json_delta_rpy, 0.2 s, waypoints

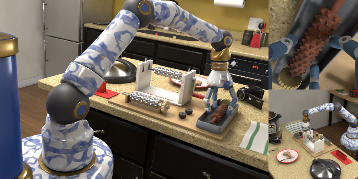R 545 -282 48, -1 -15 -99, 1 99 -15, 60, tips 0 -37 150, 30 20 148, -34 22 148. Base. Camera -429 -481 438, 81 47 -34, 53 -85 8

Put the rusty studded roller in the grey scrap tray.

{"arm": {"position": {"x": 0.1, "y": 0.0, "z": -1.2}, "rotation": {"roll": 0.4, "pitch": -0.3, "yaw": 0.0}, "grip": 0.34, "thumb": {"thumb_x": 0.0, "thumb_y": 3.0, "thumb_z": 1.0}, "index": {"index_x": -1.0, "index_y": 0.0, "index_z": 1.0}, "middle": {"middle_x": 9.0, "middle_y": -3.0, "middle_z": 1.0}}, "base": {"forward": 0.1, "left": 0.0, "turn_left": 0.0}}
